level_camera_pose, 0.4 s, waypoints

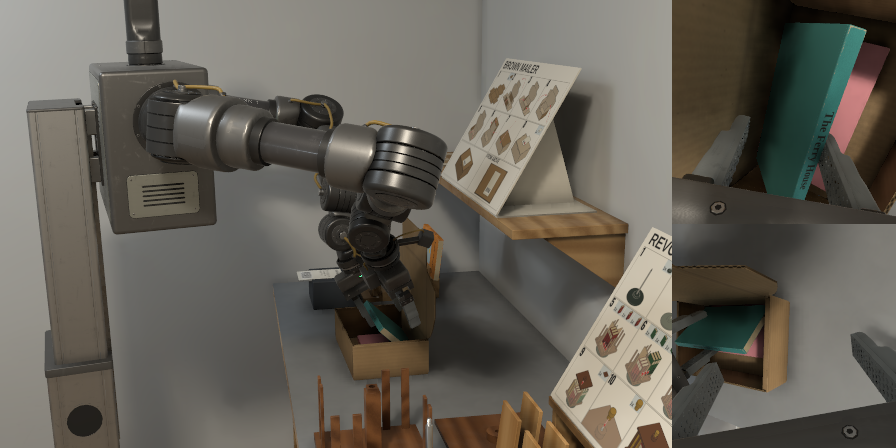R 104 516 1517, 27 83 49, 38 38 -84, 110. L 86 614 1727, 45 89 7, -88 45 -14, 58. Base. Camera 711, -1 23 97, 100 3 0
R526629629527583549538538416110 L521654682545589507412545486058 B500500500

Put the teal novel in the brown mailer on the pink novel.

L521661682528596504405528485090
